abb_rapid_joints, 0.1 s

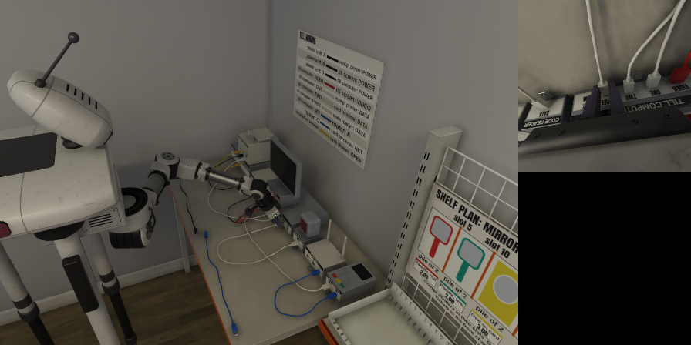R joints -68 91 106 99 -73 -53 -38, 813 173 835, 42 0 -91, 0 100 0, 16. Torso joints 663. Base. Camera 280 -862 1850, 33 77 -55, 92 -39 0
MoveAbsJ [-68.1,90.8,106.3,99.0,-72.8,-53.1,-38.0], vmax, fine, tool0;
g_MoveTo 15.8;
Set_torso [663.5];
Set_base [0.0,0.0,0.0];

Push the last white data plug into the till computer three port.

MoveAbsJ [-67.3,90.5,106.1,97.7,-73.0,-53.2,-37.4], vmax, fine, tool0;
g_MoveTo 0.0;
